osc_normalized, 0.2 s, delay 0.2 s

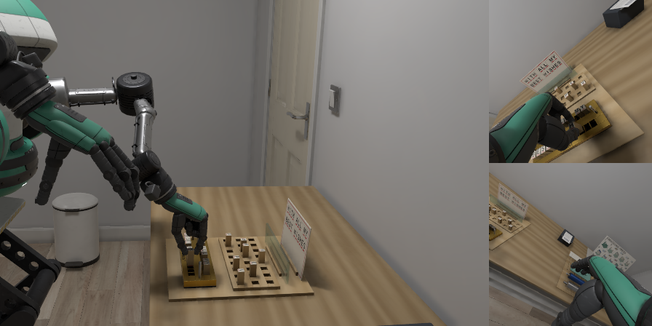R 338 -480 339, 0 0 -100, 100 0 0, 96, tips 15 -12 123, 21 106 124, 4 106 125, -13 107 122, -28 104 102. L 488 -65 72, 2 1 -100, -100 -8 -2, 2, tips 16 -34 124, 16 -58 126, 6 -45 63, -10 -43 56, -22 -42 51. Base. Camera 470 -1180 579, 11 96 -26, 99 -11 4

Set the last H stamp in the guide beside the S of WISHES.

[0.000, 0.000, 0.000, 0.000, 0.000, 0.000, -1.00, 0.000, 0.000, 0.000, 0.000, 0.000, 0.000, 0.000, 0.000, 0.000, 0.000, 0.000, 0.000, 0.000, 0.000, 0.000, 0.000, 0.000, 0.000, 0.000, 0.000, 0.000, 1.00, -0.006, 0.012, 0.006, -0.006, -0.012, 0.006, 0.000, 0.000, 0.000, 0.000, 0.000, 0.000, 0.000, 0.000, 0.000, 0.000, 0.000, 0.000]
